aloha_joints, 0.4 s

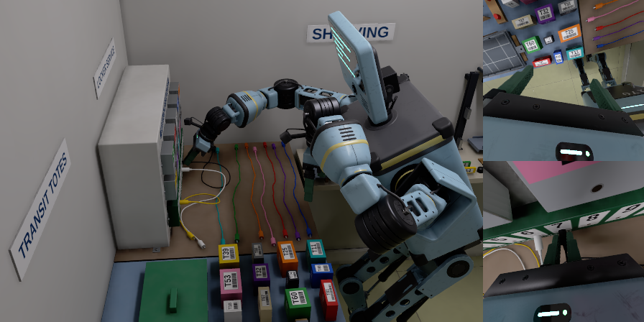R joints 118 46 -93 81 66 -58 43, 713 -321 92, 58 0 -81, -1 -100 -1, 13. L joints 149 49 -76 117 126 -111 49, 356 214 334, 0 -1 -100, -48 -88 1, 110. Torso joints 379. Base. Camera 626 1226 1056, -6 -84 -53, -100 8 -1
[2.599, 0.856, -1.330, 2.050, 2.208, -1.932, 0.860, 1.00, 2.051, 0.801, -1.618, 1.406, 1.156, -1.009, 0.754, 0.12, 0.379, 0.000, 0.000, 0.000]

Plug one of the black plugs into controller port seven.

[2.599, 0.856, -1.331, 2.049, 2.208, -1.932, 0.860, 1.00, 2.051, 0.803, -1.618, 1.410, 1.155, -1.010, 0.757, 0.29, 0.379, 0.000, 0.000, 0.000]
